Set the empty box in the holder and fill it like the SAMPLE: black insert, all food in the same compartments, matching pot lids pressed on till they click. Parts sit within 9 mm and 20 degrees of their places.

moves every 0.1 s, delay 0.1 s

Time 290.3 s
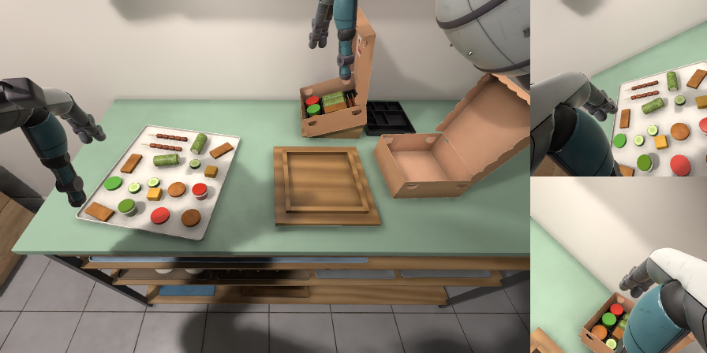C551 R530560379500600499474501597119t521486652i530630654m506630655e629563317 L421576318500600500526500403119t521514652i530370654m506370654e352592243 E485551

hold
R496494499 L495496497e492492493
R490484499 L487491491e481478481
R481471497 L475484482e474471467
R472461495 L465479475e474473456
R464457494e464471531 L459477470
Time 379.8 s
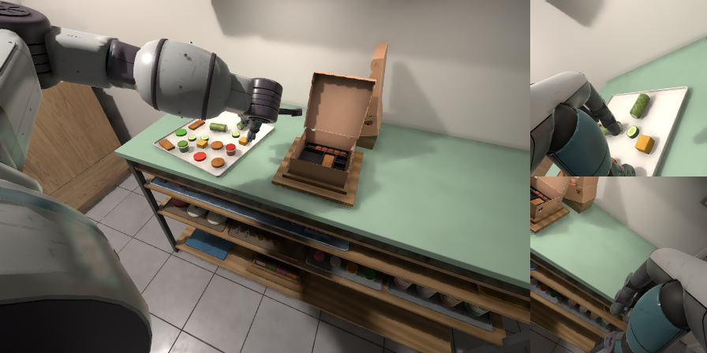C543 R605565254500600500537500593023t521536653i530580654m506579654e624529119 L477610423480596522529527408027t521475653i522409655m509446592e387532359 E544544

L451509534497484492500e474513486
L452507535497485492500
L452509535497485492500
L453507535498484491500
L453508535499484491500
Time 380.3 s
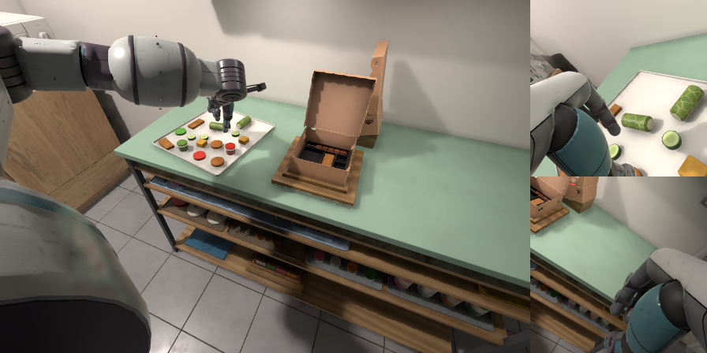C543 R605564254500600500537500593023t521536653i530580654m506579654e624529118 L452614440490599512556515419026t521475653i522409655m509446592e377536352 E544544

L453508536499484491500
L453508537500484491500
L455508536501484491500
L458508534501485492500
L463507530501487494500
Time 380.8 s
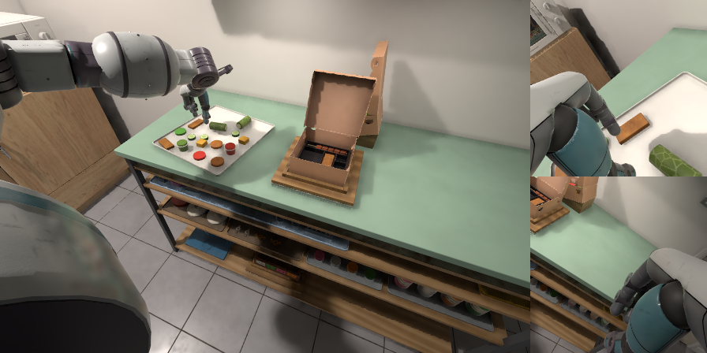C543 R605564254500600500537500593023t521536653i530580654m506579654e624529118 L429619458503599510578503438026t521474653i522409655m509446592e374537351 E544544

L472504523502490495500
L482503516502493497500
L492501508
hold
hold
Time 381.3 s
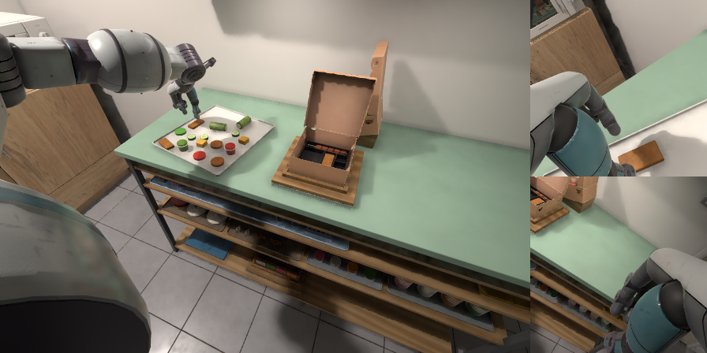C543 R605564254500600500537500593023t521536653i530580654m506579654e624529119 L421620465507599512584500446026t521474653i522409655m509446592e376537352 E544544

L502510503i500501500e505502503
L503520507500502500500e510503506
L504527508t500496499i500505499m500500499e513503507
L503524507t500499500i500502500m500500501
L502520503501501500500t500499500i500502500m500500501
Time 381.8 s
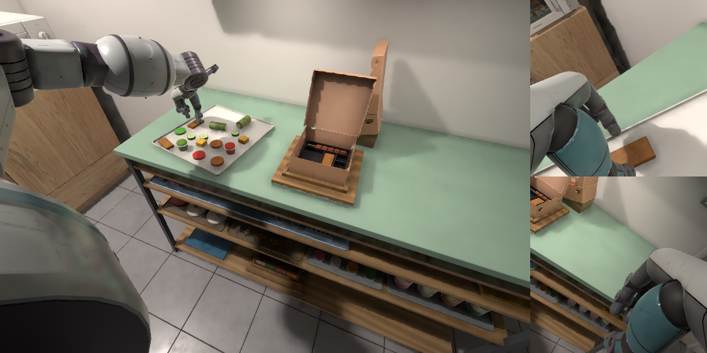C543 R605564254500600500537500593023t521536653i530580654m506579654e624528118 L422629467507599511583500445023t522472653i522413654m509446592e380538355 E544544

L500514501t500496500i500504500m500500498
L500507500t500501500i500501500m499500500
Lt500500501i500498500
L500505500t499498500i500502500
Lt500496500i501504500
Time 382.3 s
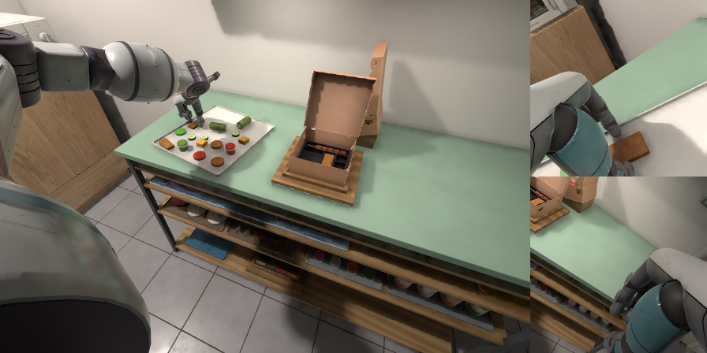C543 R605564254500600500537500593023t521536653i530580654m506579654e624529119 L422632468507599512583501444021t522471653i522413655m508446593e381538356 E544544

Lt500496500
Lt500495500i501505500
Li500504500
Lt500495500i500504500
Lt500495500i500505500
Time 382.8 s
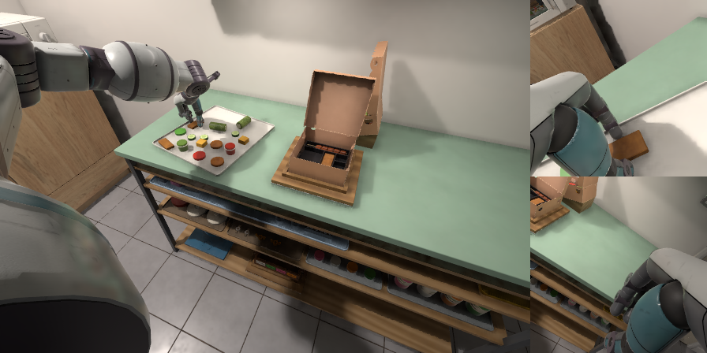C543 R605564254500600500537500593023t521536653i530580654m506579654e624529119 L422631468508599512583500444016t521468654i523417655m508446593e381538356 E544544

Lt500498500i500505500
Lt500497499i500503499
Lt501493498i501506498m501500497
Lt501492498m501501496
hold
Lm500500496
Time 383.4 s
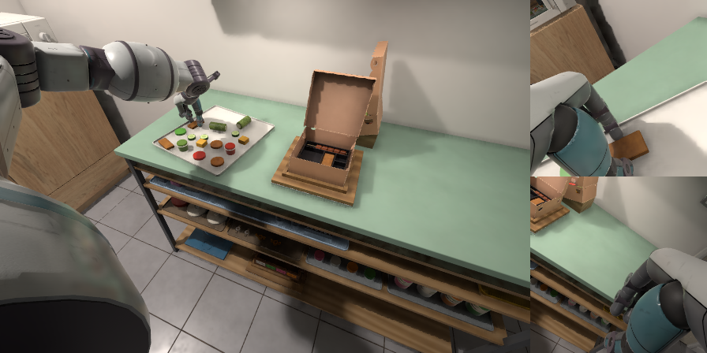C543 R605564254500600500537500593023t521536653i530580654m506579654e624529119 L422632468508599512583500444014t521467653i523419655m509447589e381538356 E544544

Lm500500496
hold
L499503500m500500496
L500493500
L503480498m500500497
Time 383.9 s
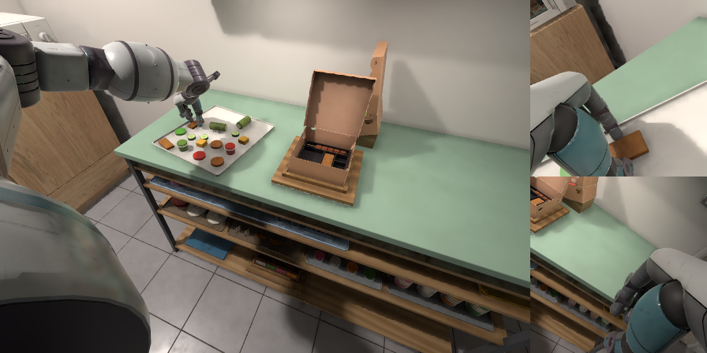C543 R605564254500600500537500593023t521536653i530580654m506579654e624529119 L422631468507599512583500444014t522467653i523419655m509446583e380538355 E544544

L515465492500499500500i500506499m500499497
L527459484t500495499i500504499
L539463478500499500500t500494499m500499500
L545472475499498501500i501506499
L549481473t501493499m500499500
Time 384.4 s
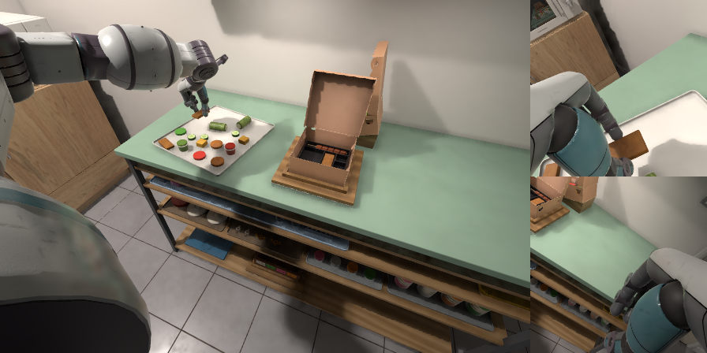C543 R605564254500600500537500593023t521536653i530580654m506579654e624529119 L436614460508599513584501446014t521467653i523418655m509445581e380535355 E544544

L550485471499498501500e515494510
L550487468499498500500
L550489466499498500500m500500499
L549490465499498500500
L549491465499498500500
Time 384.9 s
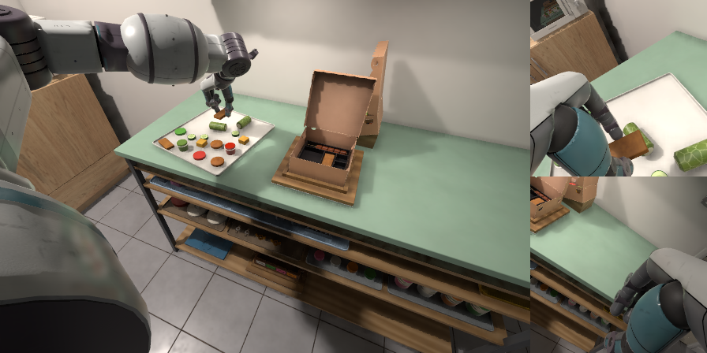C543 R605564254500600500537500593023t521536653i530580654m506579654e624528119 L461608444507599513586501449014t521466653i523418655m509445580e388531359 E544544

L548492464499498500500
L548493464499498501500e529491513
L548494463499498501500e531492513
L549495464499498500500e534491513
L550496465499498500500e538490513
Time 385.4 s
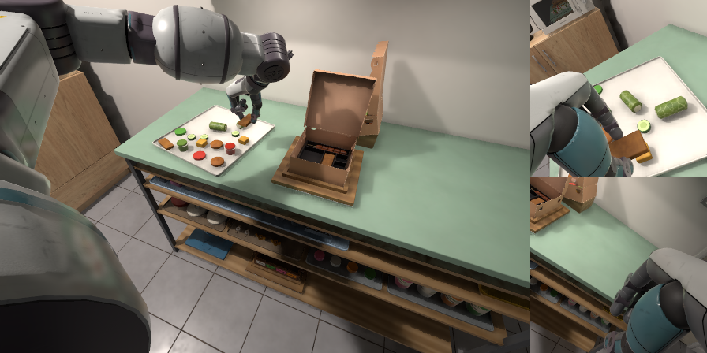C543 R605564254500600500537500593023t521536653i530580654m506579654e624528119 L485604426507599514588501452014t521466653i523418655m509445580e402526365 E544544

L550497466498498501500e542491513
L552498469499498501500e547492513
L554498472499498500500
L555499474499498500500t500495499
L555501476499498500500i500505499m500500501e558484506
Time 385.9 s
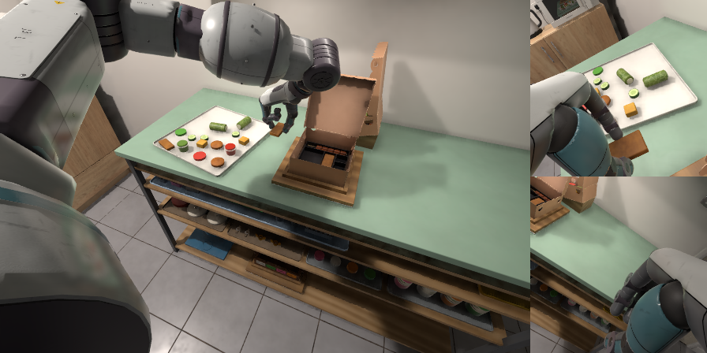C543 R605565254500600500537500593023t521536653i530580654m506579654e624529119 L512604411506599513590501455014t521466653i523418655m509445580e426522371 E544544

L556501479500498500500t500496499m500500502e559483503
L556501482500498500500i501505499e559489501
L554502485t501495499i501506499e555498500
L549504489499499500500t501493499i501507499e550501498
L538504492m500500499e538504498
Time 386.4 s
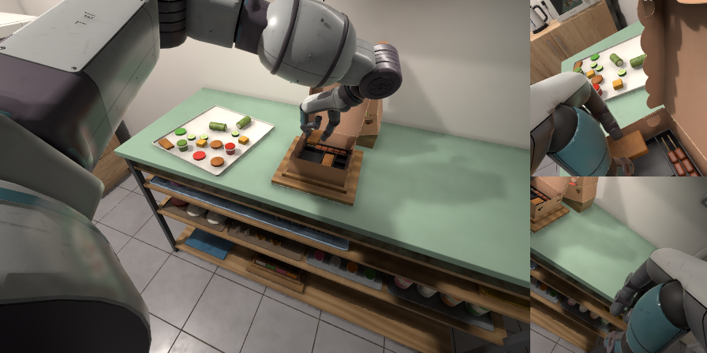C543 R605564254500600500537500593023t521536653i530580654m506579654e624528119 L539604403505599513591501458015t521467653i523419655m509445582e455517372 E544544

L526503495500499500500i501507498
L513500498
L504501499t501495499i501505499
L500500500500500499500i500503499m500500501
Lm500501502
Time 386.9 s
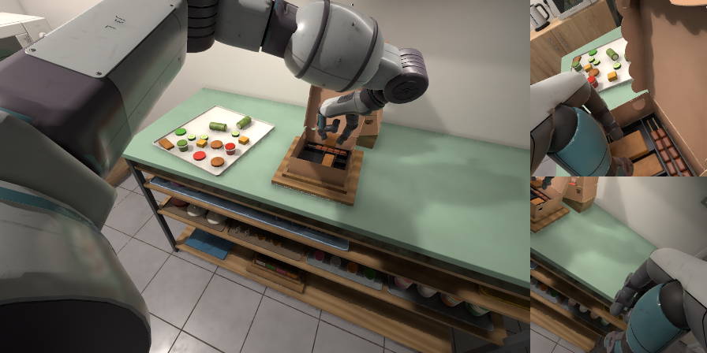C543 R605564254500600500537500593023t521536653i530580654m506579654e624529119 L546606401505599513591501459015t521467653i523419655m509445581e462518371 E544544

Lt500496499m500501503
L500506500m500500503
L501516500
L502527500
L503533501
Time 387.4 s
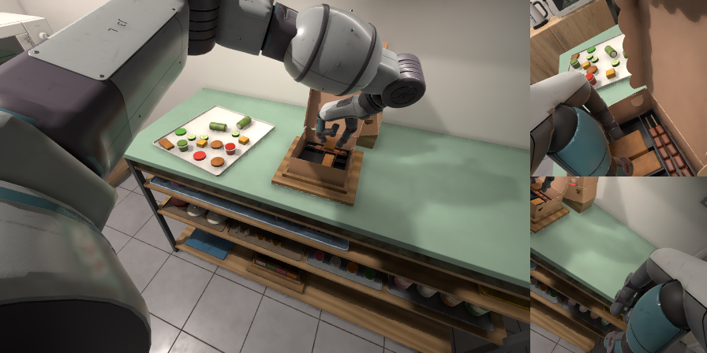C543 R605564254500600500537500593023t521536653i530580654m506579654e624529119 L547611401505599513591501459015t521467653i523418655m509445584e464521372 E544544

L503531500500500499500
L501524500
L500513500t500498500i500502500
Lt500499500i500501500
Lt500501500i500499500
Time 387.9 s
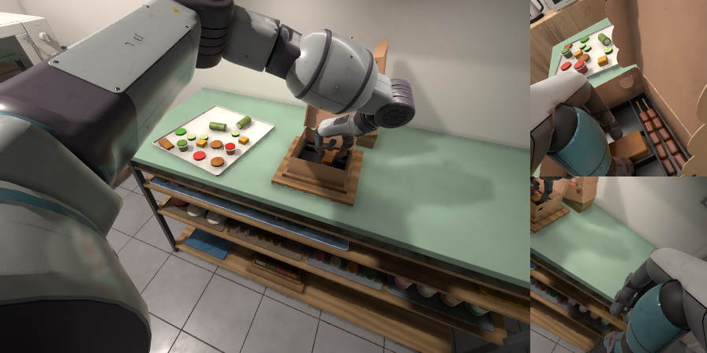C543 R605564254500600500537500593023t521536653i530580654m506579654e624529119 L548622401506599513591500459016t521467654i523418655m509445584e466525372 E544544

hold
L500500500t500501500i500499500
Lt500502500i500499500
Lt500504500i499496500m500500503
Li499496500m500502505
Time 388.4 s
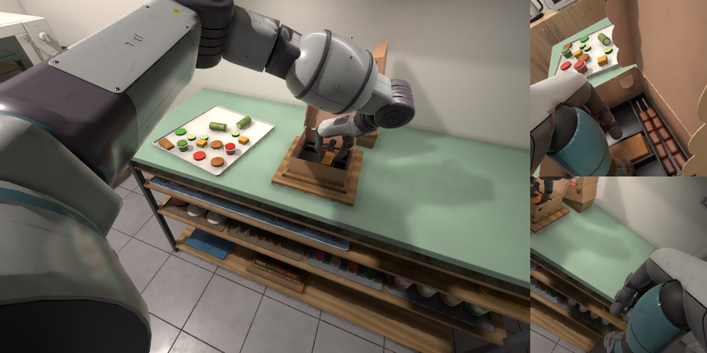C543 R605564254500600500537500593023t521536653i530580654m506579654e624529119 L548622401506599513591500459019t521470653i523416655m509445585e466525372 E544544

Lm499501506
hold
Lm500499503
hold
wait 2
L500488500e497498501
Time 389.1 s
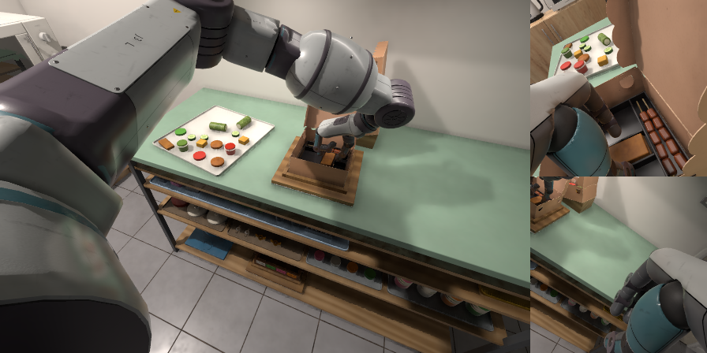C543 R605564254500600500537500593023t521536653i530580654m506579654e624529119 L548622401506599513591500459022t521472653i522412655m509446592e466525372 E544544

L499474500
L494459501500502500500
L485454503500505500500i500499500
L468464508499512501500
L452482512499518501500e436492502
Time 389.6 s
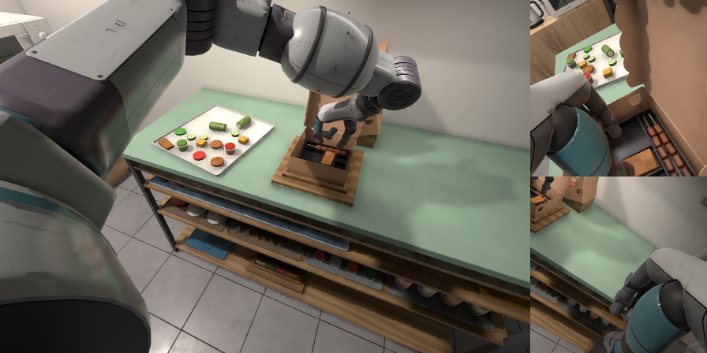C543 R605564254500600500537500593023t521536653i530580654m506579654e624529119 L544605402507599513589500455023t521472653i522412655m509446592e455516372 E544544

L442498515498521501500
L441504516498522500500
L442508515498522501500
L443507514499522501500
L443507514499523501500e420518481
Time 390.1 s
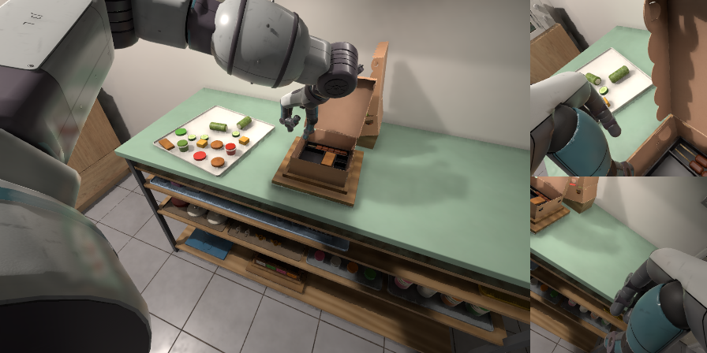C543 R605565254500600500537500593023t521536653i530580654m506579654e624529118 L516605409508599507566500425023t521472653i522411655m509446592e417518369 E544544

L442507514499523501500e420525476
L442508515499523501500
L443507515500523500500
L443507515500523500500
L443507514500523500500
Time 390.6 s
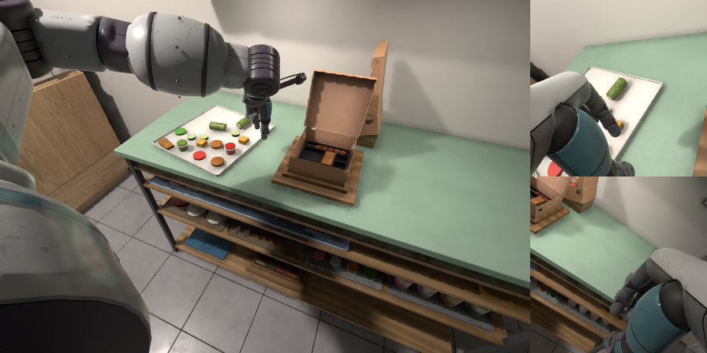C543 R605564254500600500537500593023t521536653i530580654m506579654e624529118 L486608416507600502531500405023t521472653i522411655m509446592e378532353 E544544

L443507515500523500500
L443507515500523501500
L443507515500523501500e458537455
L443507515501523500500e464532456
L443507515501522500500
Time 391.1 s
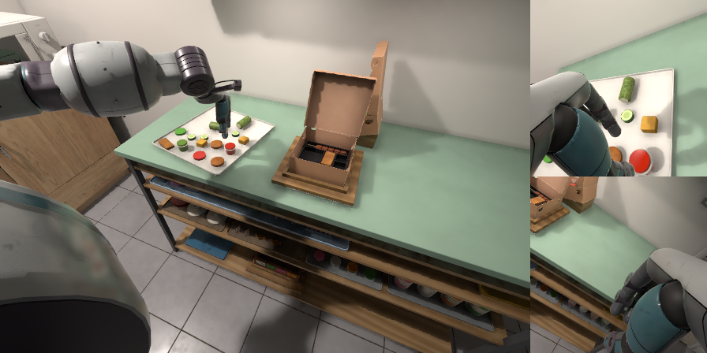C543 R605564254500600500537500593023t521536653i530580654m506579654e624529118 L457611423505600499490499400023t521472653i522411655m509446592e354552330 E544544

L442506515501522501500
L443505516501521501500
L443507515501521500500
L443507515501521500500
L444507515501521501500e494506488
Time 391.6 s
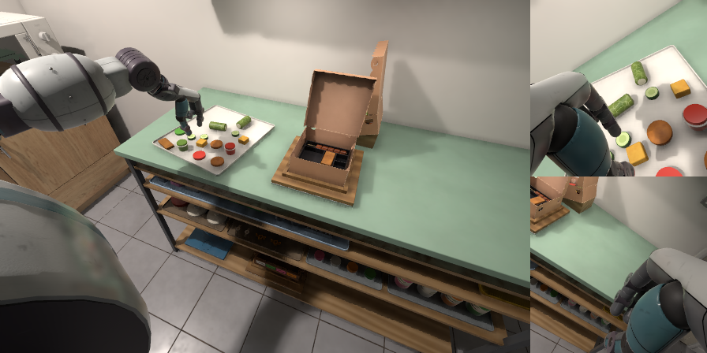C543 R605564254500600500537500593023t521536653i530580654m506579654e624529118 L427614430503600499454500411023t521472653i522411655m509446592e345561316 E544544

L447506514501519501500
L452505512501517501500
L463504509501513501500
L475502507501509501500
L487501504500505501500
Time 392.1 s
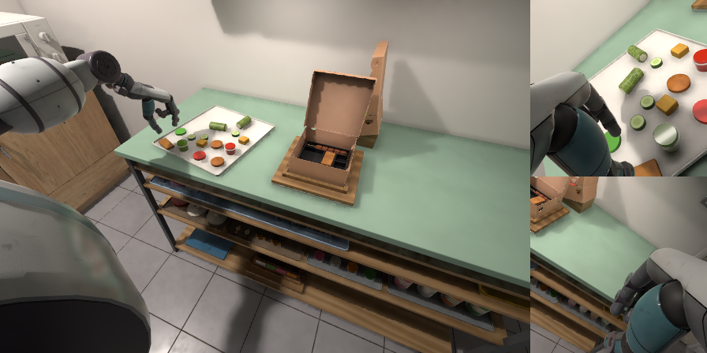C543 R605564254500600500537500593023t521536653i530580654m506579654e624529118 L404617436501600500431500428023t521472653i522411655m509446592e345564314 E544544

L495500501500502501500
L500500500
hold
hold
L501506498503500497500
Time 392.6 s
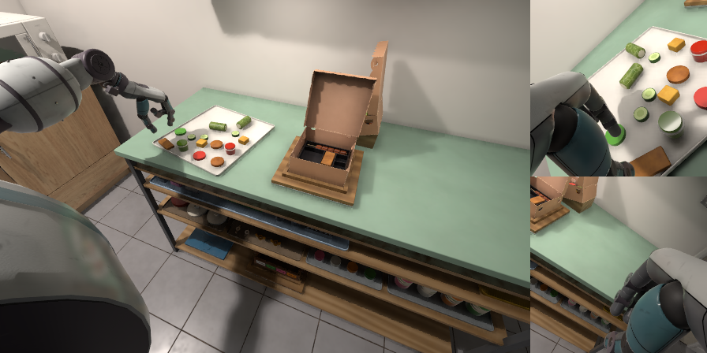C543 R605564254500600500537500593023t521536653i530580654m506579654e624529119 L402617437500600500429500430023t521472653i522411655m509446592e345564315 E544544

L502512496505500494500
L501519494508501492500e494520480
L502522494509501491500e495524478
L502523495506500493500e497520483
L502521498503500497500e500513492
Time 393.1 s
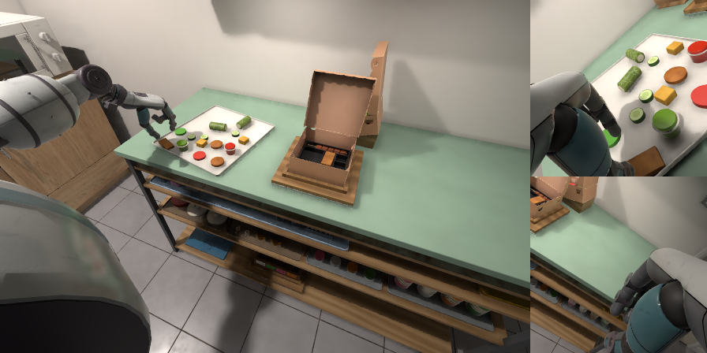C543 R605564254500600500537500593023t521536653i530580654m506579654e624529119 L403625435511599510429515432023t521472653i522411655m509446592e343573307 E544544

L503513502e502504501
L503508504e502500504
L505507506e503498507
L507506507t501500500e503498507
L509506509500500499500t501501500e504498508
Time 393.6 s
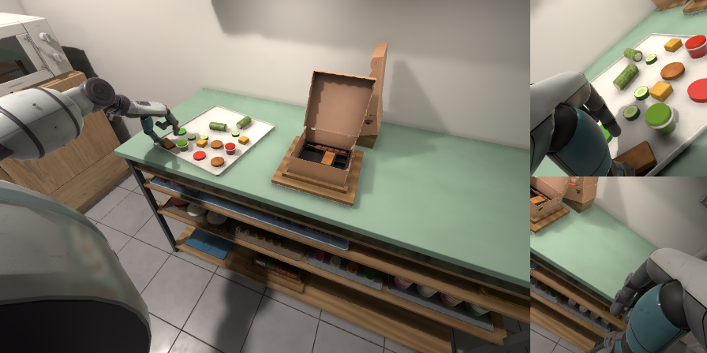C543 R605564254500600500537500593023t521536653i530580654m506579654e624529119 L405628437511599512429516432023t521472653i522411655m509446592e344573310 E544544

L508504509
L505496506500500500500
L501488504498500502500
L496484503495500505500t501499500
L493486504493500508500t500499500
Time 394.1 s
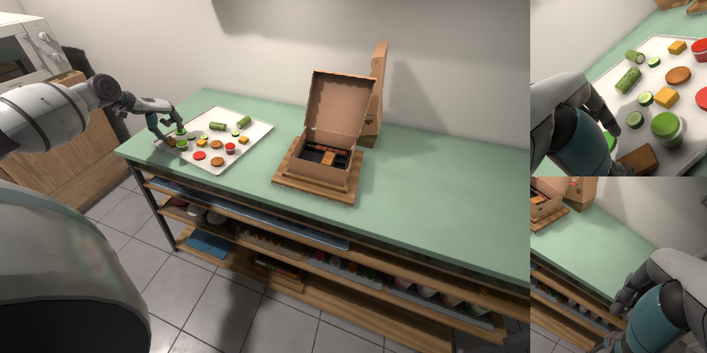C543 R605564254500600500537500593023t521536653i530580654m506579654e624529118 L407626439510599509428513432024t522473653i522411655m509446592e346569313 E544544

L493491503493500508500
L496495503494500506500
L497498502
L499499501499500502500
hold
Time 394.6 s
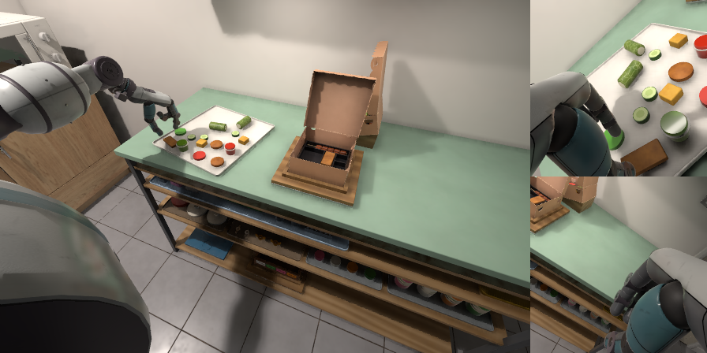C543 R605564254500600500537500593023t521536653i530580654m506579654e624529118 L404623440500600500428500431023t522472653i522411655m509446592e347563318 E544544

hold
hold
L502501496502500502500t500502500i500498500
L503502492505501504500
L504508490507501506500
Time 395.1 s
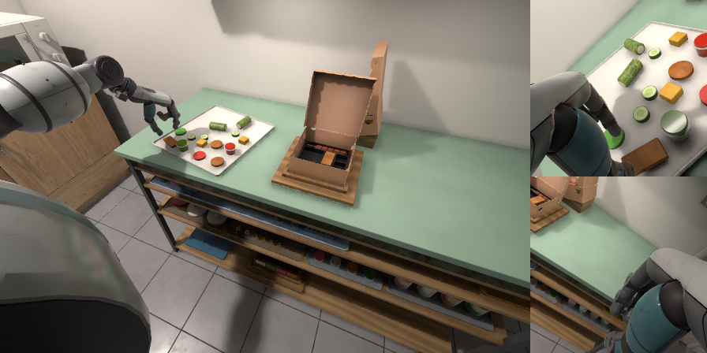C543 R605564254500600500537500593023t521536653i530580654m506579654e624529118 L404623439498600502428500431024t522473653i522410655m509446592e346564316 E544544

L505514490507500507500
L504519494e496499494
L501521497502500502500
L500519500
L500514500
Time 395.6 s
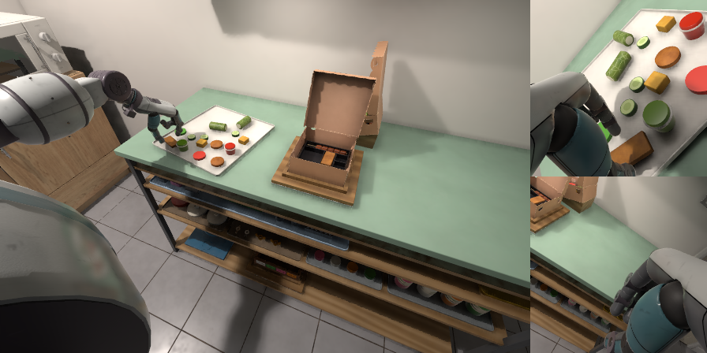C543 R605564254500600500537500593023t521536653i530580654m506579654e624529119 L405630437490599510427500431026t522474653i522410655m509446592e344564313 E544544

hold
L499506499t500498500i500502500
Lt500495500i500506500
hold
Li501507500
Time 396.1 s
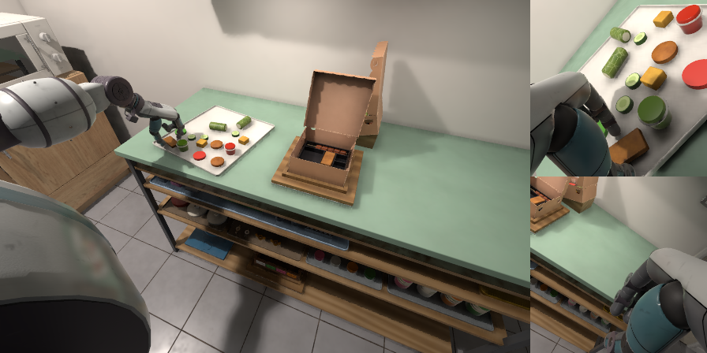C543 R605564254500600500537500593023t521536653i530580654m506579654e624529119 L406631437490599511427500431024t521473653i522411655m509446592e344565314 E544544

Lt501496500i501508499
Lt501496500
Lt501496500i501507500
Lt501496500
Lt501495500i500502500
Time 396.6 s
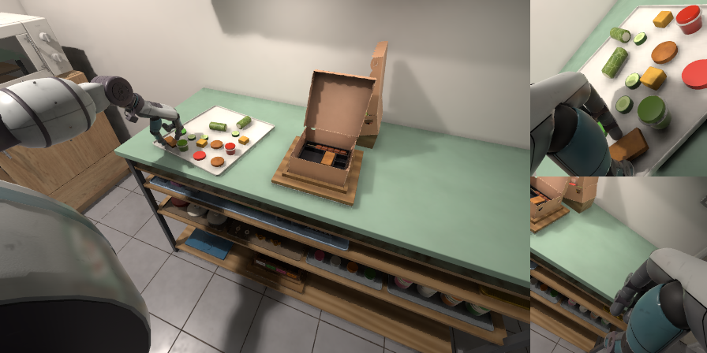C543 R605564254500600500537500593023t521536653i530580654m506579654e624529119 L406631437490599511427500431016t521469653i523419655m509446592e344565314 E544544

Lt501497499i501502499
Lt501494498i501506498m500500497
Li501507498m500501496
Lm500500496
Lm500500496
Lm500500496
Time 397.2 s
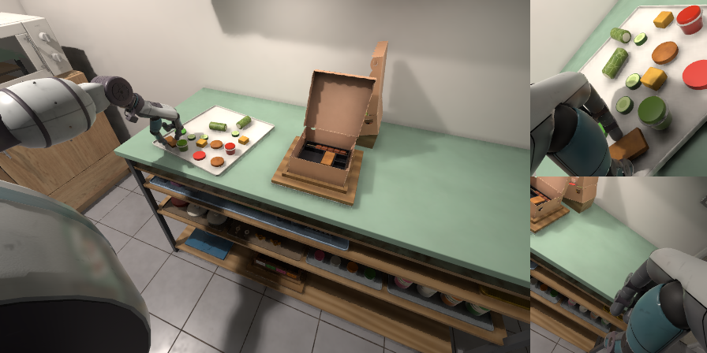C543 R605564254500600500537500593023t521536653i530580654m506579654e624529119 L406631437491599511427501431015t521468652i523419654m509446588e344565314 E544544

hold
Lm500500496
hold
L499499499t501495500m500500496
L499489499
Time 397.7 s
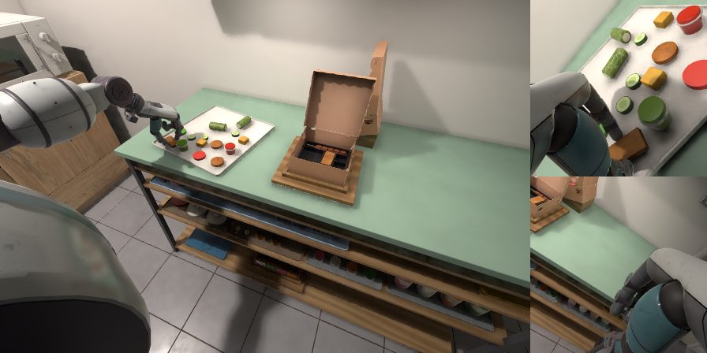C543 R605564254500600500537500593023t521536653i530580654m506579654e624529119 L406631437491599511427501431015t521468652i523419654m509446582e344565314 E544544

L507475498499502500500m500499498
L520462495500505500500
L534461491500508500500t501493499e503490509
L543468488500511500500
L549477487499512500500
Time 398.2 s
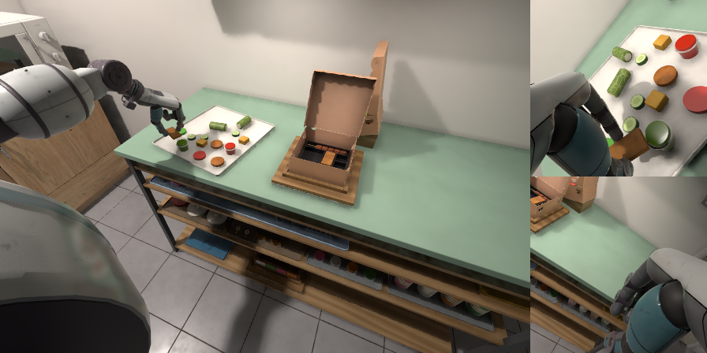C543 R605564254500600500537500593023t521536653i530580654m506579654e624529119 L415617434492599511422500437015t521468653i523420654m509445580e345562316 E544544

L551482487500513500500
L552486486500513500500
L553488486500513500500
L553489486499513500500e514481524
L554491486499514499500e515479524
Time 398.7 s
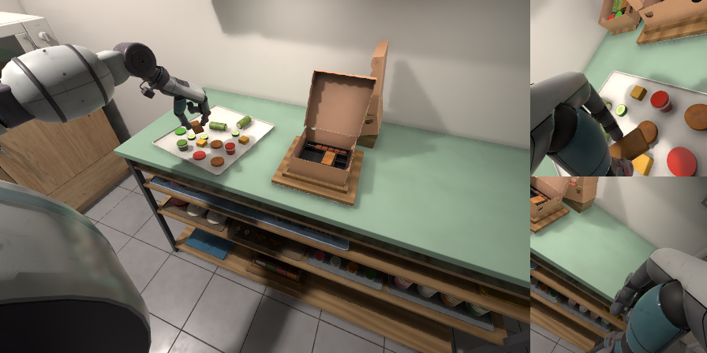C543 R605564254500600500537500593023t521536653i530580654m506579654e624528119 L442609427493599513410500456015t521468653i523420654m509445580e351556326 E544544

L553492486500514499500
L553492486500514499500
L553493485500513500500
L554493486500513499500
L554494486500514499500
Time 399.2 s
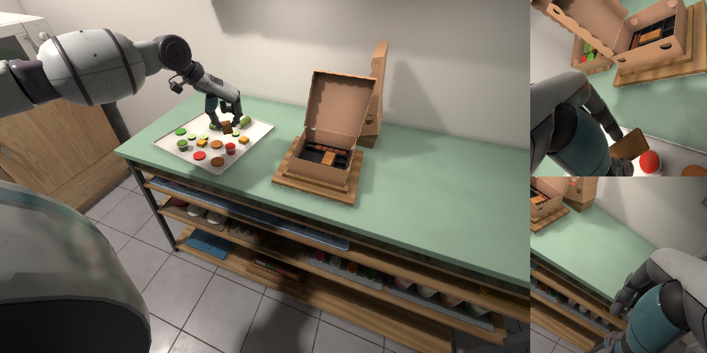C543 R605564254500600500537500593023t521536653i530580654m506579654e624529119 L469606420496599514402499479015t521468653i523420654m509445580e361545339 E544544

L554495486500514499500
L554495486500514499500
L554497486500513499500e536475528
L554497486500513500500e539479527
L553499486500513500500e540481525
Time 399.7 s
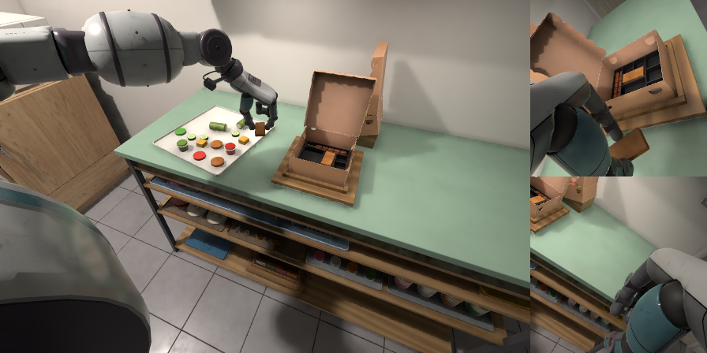C543 R605564254500600500537500593023t521536653i530580654m506579654e624529119 L497603413501599514400500503015t521468653i523420654m509445580e378532353 E544544

L554499487500513499500e543481524
L554500486500513499500e546482523
L554501486500513499500
L554501486500512499500
L552503487500511499500
